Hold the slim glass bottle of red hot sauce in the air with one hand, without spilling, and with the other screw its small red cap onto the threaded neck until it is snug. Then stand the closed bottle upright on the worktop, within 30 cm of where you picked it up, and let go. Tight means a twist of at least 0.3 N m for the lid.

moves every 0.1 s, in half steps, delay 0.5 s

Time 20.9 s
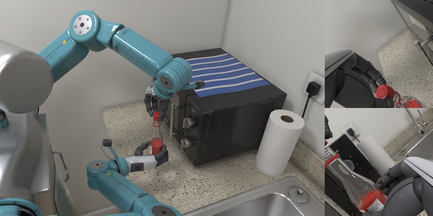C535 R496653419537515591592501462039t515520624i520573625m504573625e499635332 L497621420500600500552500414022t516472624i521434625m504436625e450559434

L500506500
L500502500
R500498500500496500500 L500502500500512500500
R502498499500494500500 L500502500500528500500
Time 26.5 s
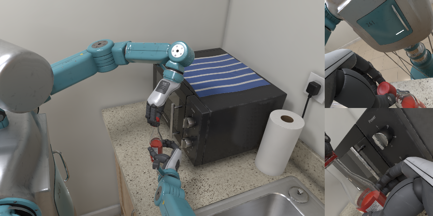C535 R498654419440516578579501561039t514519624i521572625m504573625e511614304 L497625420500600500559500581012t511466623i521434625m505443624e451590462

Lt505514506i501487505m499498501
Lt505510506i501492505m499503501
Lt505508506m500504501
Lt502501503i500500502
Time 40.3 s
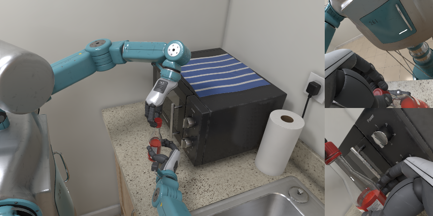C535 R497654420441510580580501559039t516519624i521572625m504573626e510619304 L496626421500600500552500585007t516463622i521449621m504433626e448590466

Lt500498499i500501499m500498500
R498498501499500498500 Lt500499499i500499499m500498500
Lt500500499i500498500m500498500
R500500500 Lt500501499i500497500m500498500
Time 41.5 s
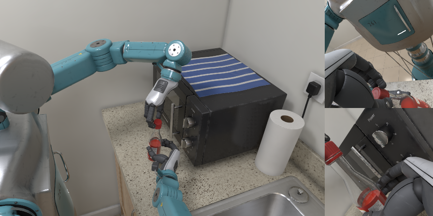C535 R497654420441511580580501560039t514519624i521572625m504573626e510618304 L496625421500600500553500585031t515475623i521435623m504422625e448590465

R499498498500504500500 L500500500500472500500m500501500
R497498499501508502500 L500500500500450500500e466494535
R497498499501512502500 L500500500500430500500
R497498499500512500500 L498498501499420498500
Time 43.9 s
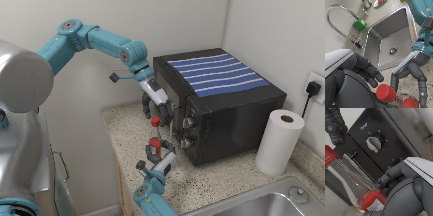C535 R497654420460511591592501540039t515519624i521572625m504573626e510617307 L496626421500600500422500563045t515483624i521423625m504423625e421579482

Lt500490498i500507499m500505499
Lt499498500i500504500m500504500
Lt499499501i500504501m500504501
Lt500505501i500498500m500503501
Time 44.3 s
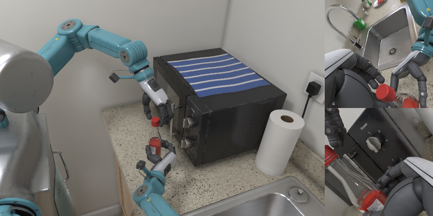C535 R497654420460511591592501540039t515519624i521572625m504573626e510617307 L496626421500600500422500563033t516476624i521428625m504428625e421580482

Lt501496499i500503499m500501499
Lt501488497i500508497m500504498
Lt501487497i500509498m500503499
Lt500491498i500507499
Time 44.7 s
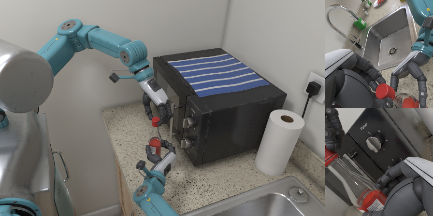C535 R497654420460511591592501540039t515519624i521572625m504573626e510617307 L496626421500600500422500563025t515473624i521433625m504432625e421580482

Lt501490498i499508499
Lt501489497i499509498m500503499
Lm500502499
Lt501488497i500510497m500503499
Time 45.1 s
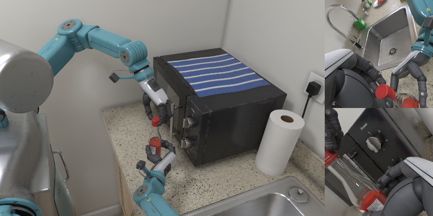C535 R497654420460511591592501540039t515519624i521572625m504573626e510617307 L496626421500600500422500563021t515471623i521434625m504435624e421580482

R500498500500498500500 L500500500500508500500t502483495i499513496m501505498
R500498500500496500500 L500500500500518500500t502482495i499514496
R502500499500496500500 L500500500500522500500
R502500499500494500500 L502500499500522500500e509508499
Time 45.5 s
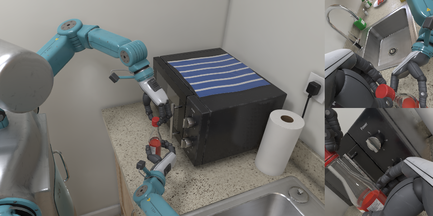C535 R497654420460511591592501540039t515519624i521572625m504573626e510617307 L496626421500600500422500563020t515470624i521434625m504435624e421580482

R500498500500494500500 L500500500500522500500t500481494i500516495m500505499
R501498502500494500500 L500500500500522500500t499479492i500518494m500506498
R501500502500494500500 L500502500500522500500t498476491i500520493
R500500500500494500500 L500502500500522500500t497475490m500506498
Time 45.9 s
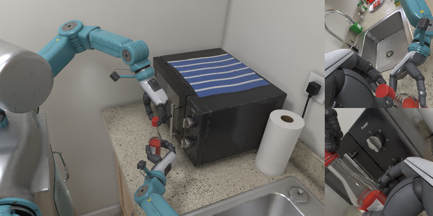C535 R497654420459511590591501541039t515519624i521572625m504573626e510617307 L496625421500600500427500569019t517470624i521434625m504436624e422581482

R500498500500494500500 L500500500500522500500t496475490
R500498500500494500500 L500500500500522500500t494475490i498521492
R500498500500492500500 L500500500500524500500
R500500500500492500500 L500500500500524500500
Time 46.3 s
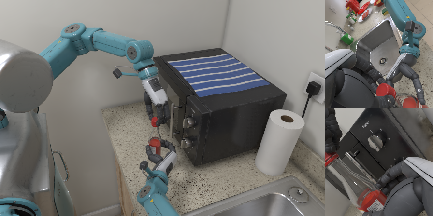C535 R497654420455511589589501545039t515519624i521572625m504573626e510617306 L496626421500600500439500579018t520469624i521434625m504438624e424583482

R501498502500492500500 L499500498501522502500t492475490m501503498e516502492
R501498502500494500500 L499500498501522502500
R500498500500494500500 L500500500500524500500t490476490m501502499
R500500500500494500500 L500502500500522500500
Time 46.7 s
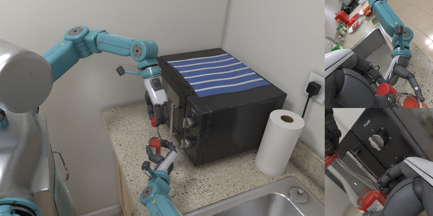C535 R497654420452511587588501548039t515519624i521572625m504573625e510617306 L496626421500600500452501588017t522469624i520433625m504439624e426585482

L499500498500514500500
R500500500498496501500 Lt488476490i502523491
L498500501500504500500
hold
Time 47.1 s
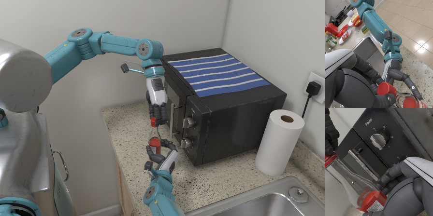C535 R497654420449511585586501551039t514519624i521572625m504573625e510618305 L496626421500600500467500594017t522468624i519433625m504440623e429586480

Lt487476490i500523492
hold
R499498498501496502500 L493498497500510500500
R500498500501494502500t506530492i499484496 L491498497500518500500t509480492i498517494m500504498
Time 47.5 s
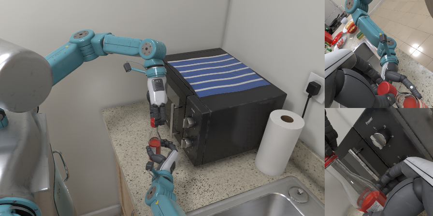C535 R497654420447511584585501553039t514518624i521571625m504572625e510618305 L496626421500600500474500597017t522468623i520432625m504440623e431587479

R500498500500492500500 L493500497500522500500t509495499i499502500m500505499
R503498501500494500500 L494500499501524502500t508494498i500502500m500506498
L496502501501516502500t507494498i500502500e510496493
L497500499t505512508i501486506m500501502
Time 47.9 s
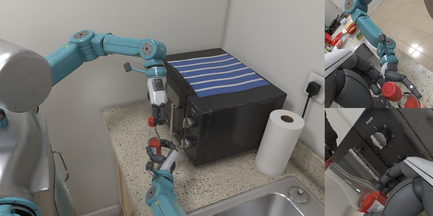C535 R497654420447511584585501553039t513519624i521571625m504573625e510618305 L496626421500600500475500597000t508454618i521447621m505442623e431588479

R497498499 Lt504511508
Lt504509506m500503501
Lt503502502i500495501m500505500
R500500500 L500500500t501501501i500501500m500503500
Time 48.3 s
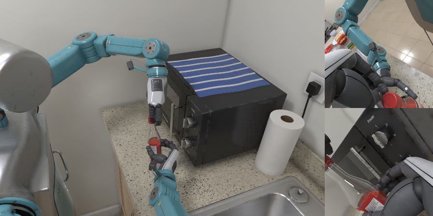C535 R497654420443511582582501557039t515519624i520572625m504573625e510619304 L494626420500600500491500600000t511449617i521452620m505441623e433589478

L500492500t501507501i500505500m500499500
L500482500i500506500m500499500
L500476500t501513500i500499500m500494500
L499474498t501513500
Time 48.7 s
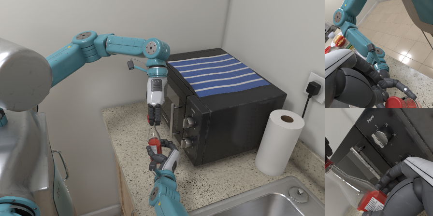C535 R497654420443511582582501557039t516519624i520572625m504572625e509619304 L494626420500600500492500600002t514458624i521439626m505443625e434588478

Rt501529492i500482495 L499476498m500495500
L500482500t500507500i500495500m500496500
L500488500t500502500i500495500m500495500
L500492500t500505500i500490500m500490500
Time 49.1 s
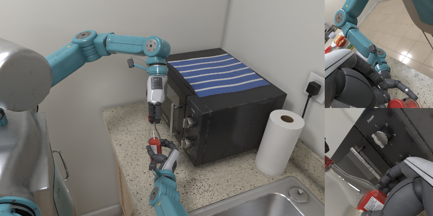C535 R497654420443511582582501557038t517519624i520572625m504572625e509619304 L494623420500600500492500600003t515462624i521443626m504444625e434587478

Lt500510500i500486500m500486500
hold
hold
hold
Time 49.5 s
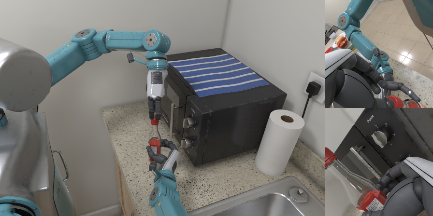C535 R497654420443511582582501557039t516519624i520572625m504573625e509619304 L494619420500600500492500600021t516474624i521438626m504438625e434585477

Lt500499500i500501500m500501500
R499506498500502500500 L494498499t500501500i500499500m500499500
R496514498 L487496499t500502500i500498500m500498500
R493526497503504501500 L476492500t500503500i500497500m500497500
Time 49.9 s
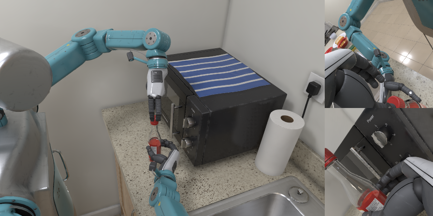C535 R497654420443511582582501557039t515519624i520572625m504573625e509619304 L494618420500600500492500600043t515482624i521424626m504424625e434585477

R491536497503508501500t501529492 L466490499
R491542497504508502500 L460486498t500504500i500497500m500497500e468490517
R491542497504508502500 L456484499t500503500i500498500
R493534497 L457486497t500504500i500496500m500496500
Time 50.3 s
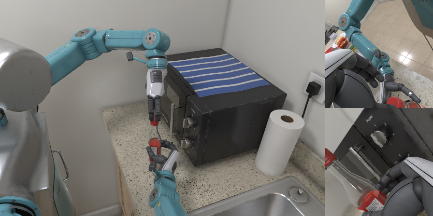C535 R496656420444511582583501556039t515519624i520572625m504573625e509620304 L493618420500600500492500600046t515484624i521422626m504422625e433585477

R497524499502502499500 L463488498t500502500i500498500m500498500
R500516500 L473492499t500503500i500497500m500497500
R500512500 L483494500
R500508500 L492498498m500499500
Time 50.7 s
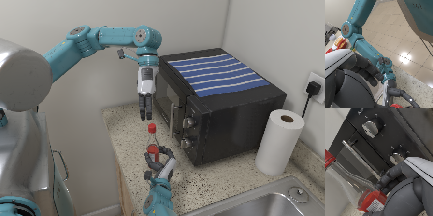C535 R495663419448508585585501552039t514519624i520572625m504573625e508625305 L486615420500600500492500600052t515487624i521419626m504420625e429584480

hold
R500504500
hold
hold
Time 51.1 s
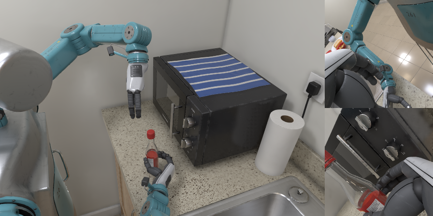C535 R494668419449507586586500551039t513519624i520572625m504573625e506630306 L479613420500600500492500600059t515490624i521416626m504416625e424583482

hold
Rt501515497i500491498m500495498
Rt501500500i500499500m500499500
R497504499t500499500i500501500m500501500
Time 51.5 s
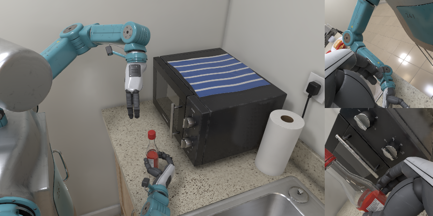C535 R495668419449507586586499551039t515519624i520572625m504573625e506631306 L478613420500600500492500600060t515491624i521416626m504416625e423583483

Rt499499500i500501500m500502500
Rt499499500i500502500m500502500
Rt499498500i500502500m500502500
Rt500493500i500508500m500507500
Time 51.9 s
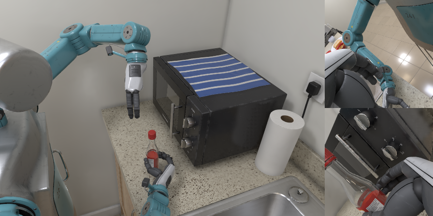C535 R495668419449507586586499551039t515519624i520573625m504573625e506631306 L478613420500600500492500600060t515491624i521416626m504416625e423583483

Rt500494500
Rt501497500i501505500
Ri501501500
R503500498t500496500i501504500m500504500
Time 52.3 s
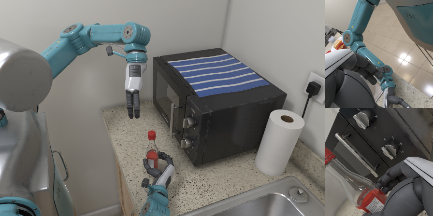C535 R494669419449508586586500551044t515516624i520575625m504576626e506631306 L478613420500600500492500600060t515491624i521416626m504416625e423583483

R506500494t500491500i500510500m500510500
R509500484t500491500i500509500
R513500477
R519496468e504484473
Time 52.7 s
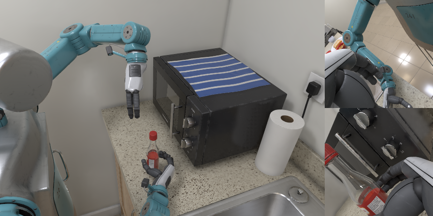C535 R494669419449508586586500551056t515511624i521582625m504582626e506631306 L478613420500600500492500600060t515491624i521416626m504416625e423583483

R524490460e505478465
R528480452e506472455
R530470448e506466448 L500500500
R530460448e503460447
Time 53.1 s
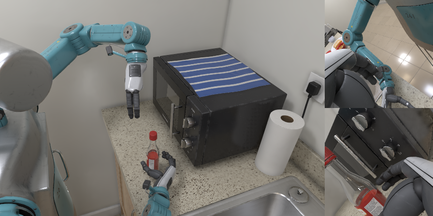C535 R496669417449508586586500551073t515503624i521591626m504591626e506631305 L478613420500600500492500600060t515491624i521416626m504416625e423583483

R526456453e500460450
R521462464500500500500e499466460
R515474476
R508486487
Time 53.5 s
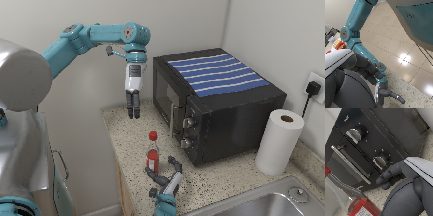C535 R501666408450508586586500551075t515502624i521592625m504592626e507626297 L478613420500600500492500600060t515491624i521416626m504416625e423583483

R503494493
hold
hold
hold
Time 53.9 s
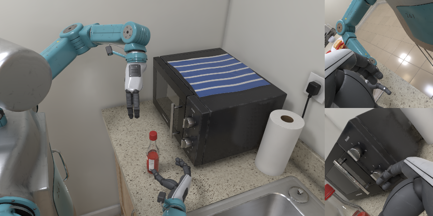C535 R506658399450508586586500550075t515502624i521592625m504592626e507618287 L478613420500600500492500600060t515491624i521416626m504416625e423583483

hold
hold
hold
hold
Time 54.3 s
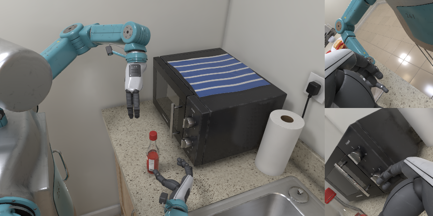C535 R507656397450508586586500551075t515502624i521592625m504592626e507617285 L478613420500600500492500600060t515491624i521416626m504416625e423583483

hold
hold
hold
hold
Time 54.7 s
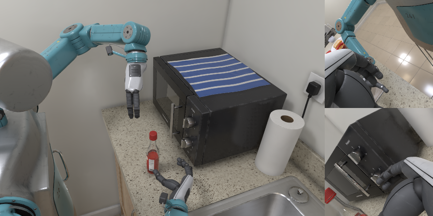C535 R507656398450508586586500551075t515502624i521592625m504592626e507617285 L478613420500600500492500600060t515491624i521416626m504416625e423583483

hold
hold
hold
hold
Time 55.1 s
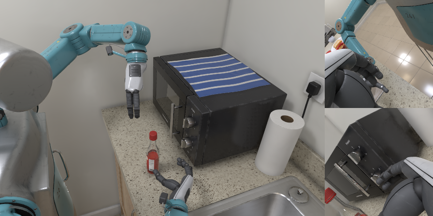C535 R507656398450508586586500551075t515502624i521592625m504592626e507617285 L478613420500600500492500600060t515491624i521416626m504416625e423583483

done
